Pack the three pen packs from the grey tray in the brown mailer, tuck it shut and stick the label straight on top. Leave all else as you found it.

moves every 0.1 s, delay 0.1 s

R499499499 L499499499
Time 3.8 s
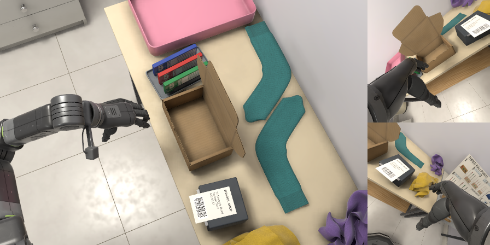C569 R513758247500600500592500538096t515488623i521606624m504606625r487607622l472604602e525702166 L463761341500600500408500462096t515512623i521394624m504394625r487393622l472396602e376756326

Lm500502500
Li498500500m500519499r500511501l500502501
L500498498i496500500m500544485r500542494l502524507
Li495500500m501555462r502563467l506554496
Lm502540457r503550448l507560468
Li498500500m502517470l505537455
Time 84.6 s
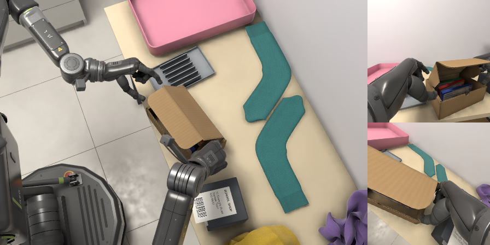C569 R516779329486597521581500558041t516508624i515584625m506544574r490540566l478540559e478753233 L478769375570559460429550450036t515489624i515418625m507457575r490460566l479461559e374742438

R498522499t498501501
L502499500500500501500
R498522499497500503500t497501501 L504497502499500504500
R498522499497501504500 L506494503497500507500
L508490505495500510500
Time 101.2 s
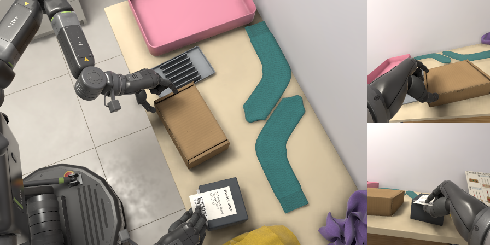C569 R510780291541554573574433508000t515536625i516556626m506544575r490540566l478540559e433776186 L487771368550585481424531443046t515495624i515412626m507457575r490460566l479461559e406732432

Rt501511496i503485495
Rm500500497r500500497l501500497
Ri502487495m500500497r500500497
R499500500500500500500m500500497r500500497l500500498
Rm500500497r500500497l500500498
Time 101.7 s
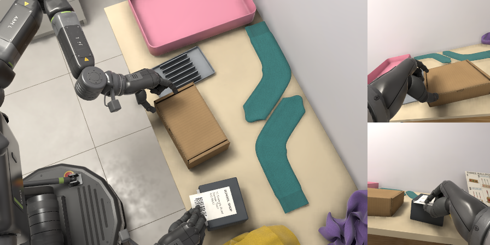C569 R510779291541554573574433508000t515538624i517553626m506544570r490540562l479540556e433776186 L487771368550585481424531443046t515495624i515412626m507457575r490460566l479461559e406732432

Rm500500497r500500497l500500498
R499501500m500500497l500501498
R499496500m500500497r500501498l500501498 L502498504499501501500t500496500i500503500
R500487500 L507496512498503504500
R499476500m500501498r500501498l500501498 L516493520497505507500t500496500i500503500
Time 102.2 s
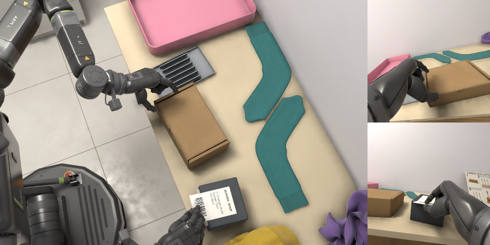C569 R510779291541554574573433508000t515539624i517552625m506544566r490540558l479541553e433776186 L488772369549585480424530443044t515494624i515412626m507457575r490460566l479461559e405732432

R497469499 L526489524495508510500t500496500i500503500e488485504
R493464502 L528488523494508511500i500503500
R491458507500499500500t502506498i500496498m500501499r499502499 L525489518494507509500t500497500i500504500
R491463521500497499500t502503499i500498499m500500501r499502500l500500501e524486507 L516494511496505505500t500497500i500504500
R494477537500495498500r499501501e531504523 L507496505t500497500i500504500
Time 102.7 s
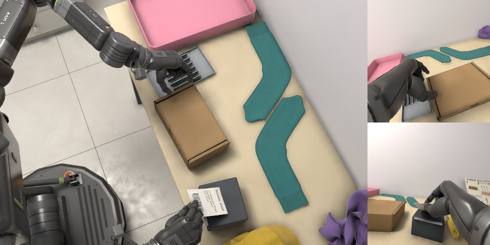C569 R508761293541554574573433509000t515540623i517551625m506545563r490542556l478542551e439766184 L499768379530589467413511451035t515488624i515418626m507457575r490460566l479461559e401727434

R497492549501494498500m500499502r500500502l501499502e534519536 Lt500497500i500505500
R498497554501494499500m500499502 L499498500t500496500i500506500
R498499553501494499500r500500501 Lt500496500i500506500
R498499554501493498500t502505499i501496499 Lt500496500i500506500
R499499552501493498500t502506498i501494498m500501499r500500499 Lt500496500i500507500
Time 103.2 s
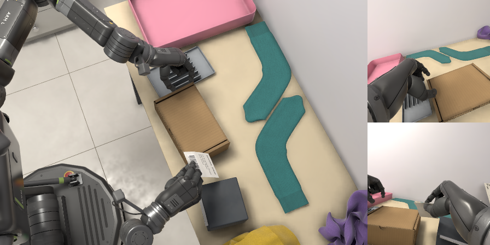C569 R507758316534552578571431515000t515539624i517551625m506544566r490542558l479541553e455773201 L501767380530589466413511452027t515483624i515426626m507457575r490460566l479461559e402726433

R499498553501494498500t502507498i501493498m500501498l500501499e523508546 Lt500496500i500507500
R499499552501494498500t502508497i501492497m500501498r500501498 L499499500t500496500i500507500
R498499551500494498500t502509497i501491497m500500498l500501498 Lt500495500i501507500
R498499545500495499500 Lt500495500i501507500
R499499535501496499500 Lt500495500i501507500
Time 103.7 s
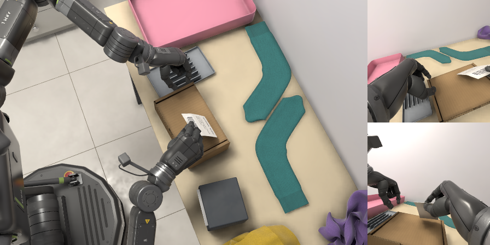C569 R506758346526551582566429523000t515540624i517550625m506545564r490543557l478542551e466778225 L500767380530589466413511452014t515476625i515437626m507457575r490460566l479461559e402726433

R499499521501497499500t503510497 Lt500495500i501507500
R499499509 Lt500495500i501507500
R499498501t502506498i501495498 Lt500495500i501507499
Rt502503499i500497499m500500501l500500501 Lt500494500
Rm500500502r500500501l500499502 Lt500494500
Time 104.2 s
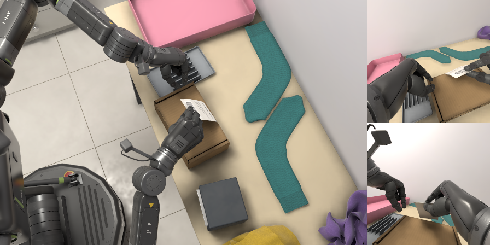C569 R506758354524550583565428525000t515540624i517550625m506545563r490543556l478542551e468778234 L500767380530589466413511452003t515470625i517447626m507457575r490460566l479461559e402726433

Rr500499502 Lt500494500
Rm500500502l501499502 Lt500494500
R499499498 Lt500494500
R498499497 L499498498
Lt500494498i500505499m500500499r500500499
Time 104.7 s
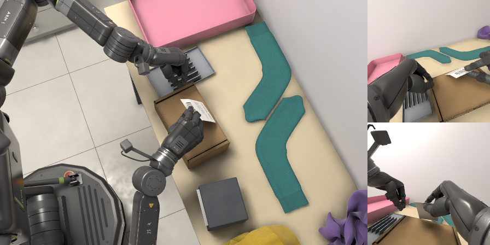C569 R506758354524550583565428525000t516539624i517551625m506545566r490542559l479541553e468778234 L500767380530589466413511452000t515461625i517448626m507457575r490460566l479461559e401726434

Lm500500497r500500497l500499498
Li501506498l501500497
Lm500500497r500500497l501500497
Lm500500497r500499497l500499498
R499501499503501501500 Lm500500497
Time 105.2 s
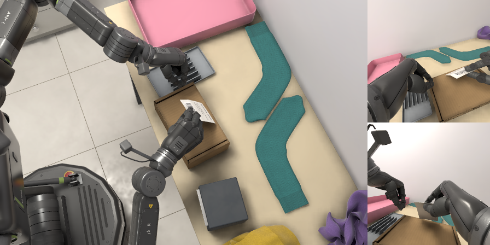C569 R506758354524550583565428525000t516539624i517551625m506545566r490542559l479541554e468779234 L500767380530589466413511452000t515460625i517449625m507457571r490460563l479461556e402726433

R498504497506502503500 Ll500499499
R497508496507503503500 Li501504499
R496509495505502502500e486518500
R494511495503501501500e488513498
R492512494e489511495 L501499498
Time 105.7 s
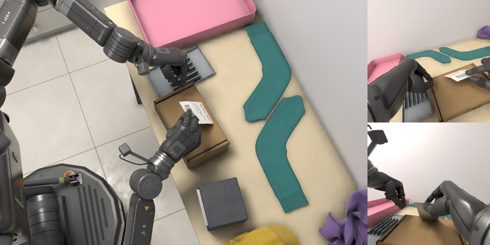C569 R505761353525544586568429517000t516539624i517551625m506545566r490542559l479541554e463786235 L500767380530589466413511452000t515460624i517449626m507457569r490459561l479460555e402726433

R490513494e489511495 L507501491t500496498
R490512494 L514503483
R491512494 L520504477
R492513495 L523505475i500503499
R493515495 L523505474e532499482
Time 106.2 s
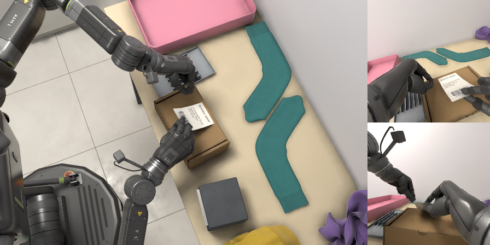C569 R500768350525544586568429516000t516539624i517551625m506545566r490542559l479541554e457792232 L507769373530589466413511452000t515461624i518450625m507457569r490459561l479460555e409726430

R493514496 L522506475e529498482
R494514497 L517510479
R495513498 L511513484500500500500
R497509498 L506516490
L503516492t501496499
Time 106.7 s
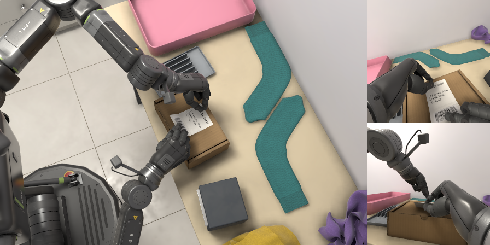C569 R498776349525544586568429516000t516539624i517551625m506545566r490542559l479541554e450797231 L516774363529589466413510452000t515461624i517450625m507457569r490459561l479460555e422727423

L501515496
Rt501503499i500498499m500500501r500500501 L500511498i501502499
Rt500501500i500499500m500500501r500500501 Lt500494498i501504498
Rt500499500i500501500m500500499r500500499 Lt500491496i501508496m500499498r500500499l500500499
Ri500501500m500500499r500500499 Li501507497m500500497r500499498l500500498
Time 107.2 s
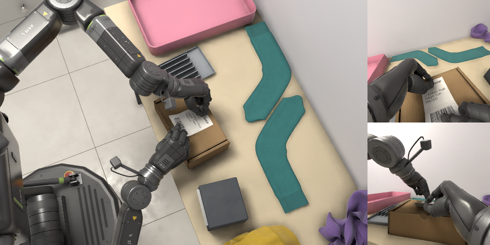C569 R497776349525544586568429516000t515539624i517552626m506545567r490542559l479541554e450797231 L517779362530589466413511452000t516460624i518450625m507457569r490459561l479460555e424731421

Rt500498500i500502500 L500506499t500489496i502508497m500500497r500499497
Rt500498500i499505500 Lt500489496i502507497m500500497l500499498
Rt500495500i498511500m500500502r500500501l500500501 Lt500490496i501506497r500499497l500499498
Rt500494500i498516500m500499505r500500503l500499502 Li500505497m500499498
Rt500493500i499508499m500500505r500500504l500499504 Lt500491496i500505497
